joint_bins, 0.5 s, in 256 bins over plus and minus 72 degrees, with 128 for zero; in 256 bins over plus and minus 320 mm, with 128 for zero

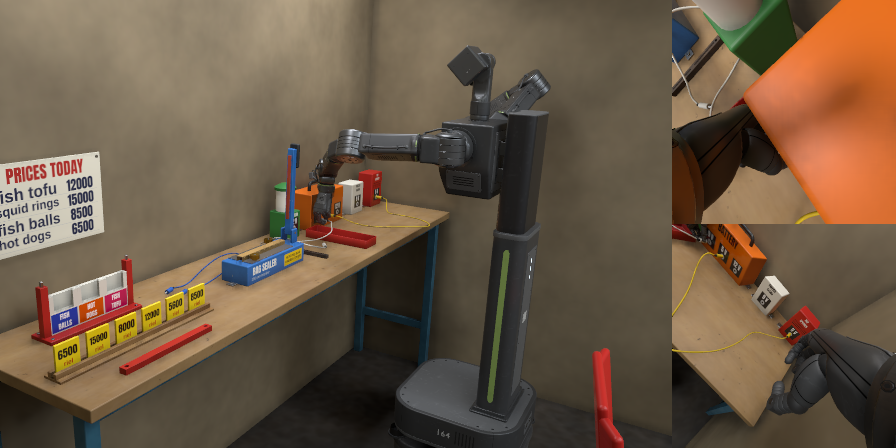R joints 28 135 -59 130 136 -16 -32, 319 -448 211, 0 0 -100, 98 18 0, 17, tips 14 19 90, 14 60 91, 5 37 62, -8 34 55, -18 33 50. L joints 90 14 -117 66 97 -66 144, 592 57 45, 6 -56 -83, 1 -83 56, 7, tips 12 -29 104, 18 -49 105, 5 -49 105, -9 -36 47, -18 -36 43. Torso joints 677. Base. Camera -554 1970 627, 48 -84 -26, -86 -50 4

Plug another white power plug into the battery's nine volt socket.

128 128 128 128 128 128 128 55 128 128 128 128 128 128 128 128 128 128 128 128 128 128 128 128 128 128 127 128 128 128 0 127 128 128 128 128 128 128 128 128 128 128 128 128 128 128 128 128 128 128
